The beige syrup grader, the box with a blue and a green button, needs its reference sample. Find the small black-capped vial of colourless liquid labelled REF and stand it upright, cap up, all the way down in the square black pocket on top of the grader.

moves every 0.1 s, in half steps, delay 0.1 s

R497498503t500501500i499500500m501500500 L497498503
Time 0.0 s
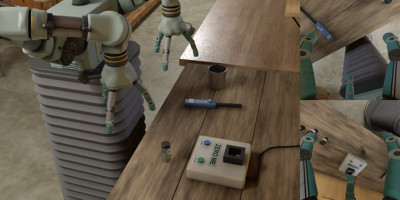C533 R472641460500600500533500594142t500418647i571541647m429541647e403571452 L510640539500600500467500406142t500582647i571459647m429459647e533587606

R492504504t500509500i492496500m508496500
R483514502t500512500i490494500m510494500
R466528498t500511500i491494500m509494500
R450544495t500508499i491495499m509495499
R434560495t500506500i491495500m509495500
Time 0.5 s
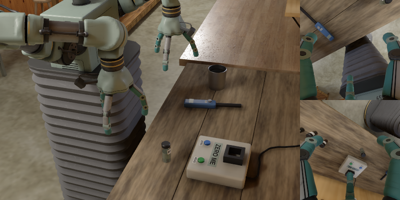C533 R468645459500600500533500594123t500431647i560535647m440535647e400573451 L510640539500600500467500406142t500582647i571459647m429459647e533587605

R424570495t500505500i491495500m509495500
R423580499t500506500i490494500m510494500
R429586504t500507500i490494500m510494500
R460574517t500508500i490494500m510494500
R503552534t500508500i496498500m504498500
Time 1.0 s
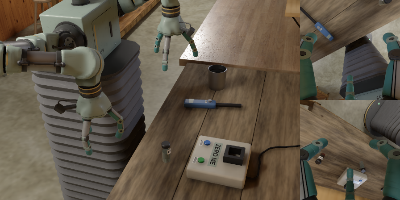C533 R452664458501600501533499594094t500441647i545526647m455526647e385588448 L510640539500600500467500406142t500582647i571459647m429459647e533587606

R537534543t500508500i496498500m504498500 L502498504
R551518542t500508500i497498500m503498500e575528468
R551504536t500498500e574494483
R550494533t500510499i483490497m517490497e575470494
R552492535t500501500i498499500m502499500
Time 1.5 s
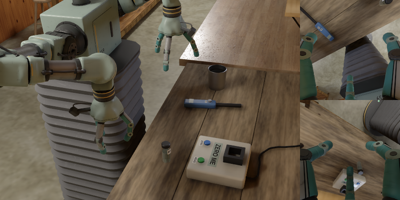C533 R460670466500600500533500594079t500450647i540523647m460523647e396594442 L510640539500600500467500406142t500582647i571459647m429459647e533587606

R567492542t500516497i486492496m514492496
R585490551t500500501i508504501m492504501
R597490558t500499501i507504501m493504501
R603492561
R600504561t500498500
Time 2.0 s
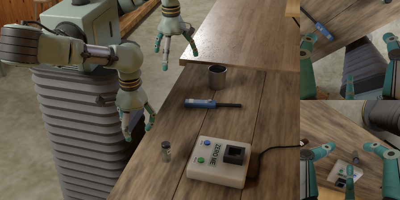C533 R480669477499600499533501594070t500456647i537521647m463521647e421582445 L510640539500600500467500406142t500582647i571459647m429459647e533587606

R595518557
R577536548
R556550535
R535556521
R517552511
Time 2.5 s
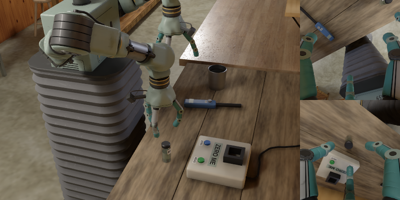C533 R499676488499600500533500594074t500455647i539522647m461522647e448580453 L510640539500600500467500406142t500582647i571459647m429459647e533587605

R506540505
R502528504
R500514503
hold
hold
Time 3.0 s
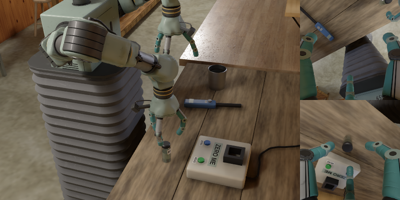C533 R501685489500600500533500594074t500455647i539522647m461522647e455585454 L510640539500600500467500406142t500582647i571459647m429459647e533587605

hold
hold
hold
R496494505
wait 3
R500506500t500503500i498499500m502499500
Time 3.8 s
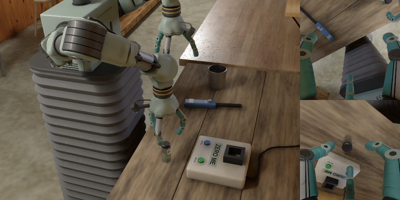C533 R500684489500600500533500594074t500455647i539522647m461522647e455584454 L510640539500600500467500406142t500582647i571459647m429459647e533587605

R501518496t500511500i491495500m509495500e509522495
R504532493t500509499i489494498m511494498
R504542493t500502500i498499500m502499500
R504546495t500503499i497498499m503498499
R501544498t500516496i483490495m517490495
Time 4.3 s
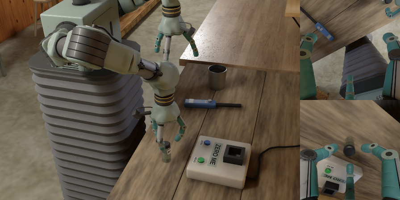C533 R501691487500600500533500594058t500462647i532518646m468518646e457589453 L510640539500600500467500406142t500582647i571459647m429459647e533587605

R499538502t500503500i498499500m502499500
R497530503t500508498i489494497m511494497
R497522503t500493502i508505503m492505503
R499512502
R499506502
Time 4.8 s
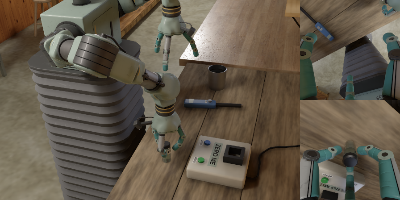C533 R501699487500600500533500594042t500470645i525514645m475514645e460594452 L510640539500600500467500406142t500582647i571459647m429459647e533587605

hold
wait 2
Rt500508500i492495500m508495500
Rt500512500i489494500m511494500
Rt500512500i489493500m511493500
Rt500504499i494496498m506496498
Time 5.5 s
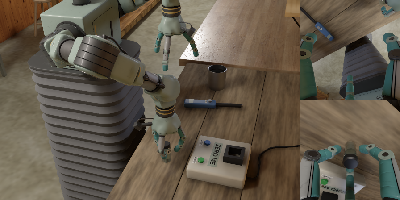C533 R501700487500600500533500594040t500472647i525514647m475514647e461595452 L510640539500600500467500406142t500582647i571459647m429459647e533587605

Rt500514494i481489490m519489490
Rt500519491i476486485m524487485
Rt500519491i477487486m522488487
Rt500520490i476486484m522487486e513488513
Rt500519490m520487487e519478521
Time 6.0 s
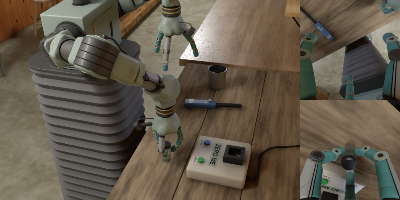C533 R501700487500600500533500594022t500480645i517510645m486509644e461595452 L510640539500600500467500406142t500582647i571459647m429459647e533587605

R499490504i477486486m519487488
R499476504t500518491
R497458503
R494434501
R488416493500500497500t500519490i477485485m520487487
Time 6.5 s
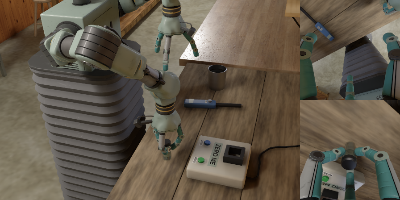C533 R502698487500600500533500594022t500480645i517510645m486509644e461589455 L510640539500600500467500406142t500582647i571459647m429459647e533587605

R474404479499500489500t500522488i474483482m523485484
R453410459499500479500t500524486i472481479m525484481
R434430438500500469500t500525485i470481477m526483480e332500443
R423456430501500467500i471481478
R428478433500500469500i470481477
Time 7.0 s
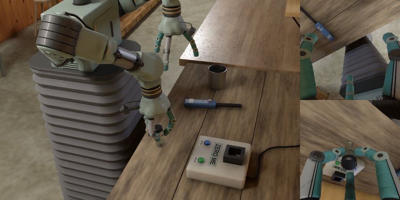C533 R494677480513599500533496594021t500480645i517510645m486509644e436580448 L510640539500600500467500406142t500582647i571459647m429459647e533587605

R436490440499500473500
R446494449498500477500t500526485i470480476m526482479e357608476
R459496462499500486500e389614484
R472498474499500492500e428592493
R478498479499500494500e455532505
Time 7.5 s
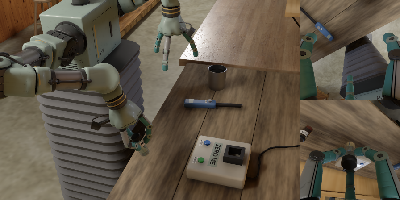C533 R481674466534594501531488594021t500480645i517510645m486509644e398602440 L510640539500600500467500406142t500582647i571459647m429459647e533587606

R476496478497500495500e460492511
R472494477497500495500e462466518
R474494479499500494500e465464518
R474496479499500494500
R491494470498502499500
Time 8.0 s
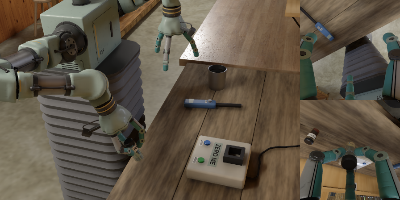C533 R476674460539592500530487595021t500480645i517510645m486509644e387602443 L510640539500600500467500406142t500582647i571459647m429459647e533587606

R516492459499502504500i470479476m526482480
R532492467501500508500
R530494486e529570477
R520496501499500504500e521578481
R512498502497502503500e518594484
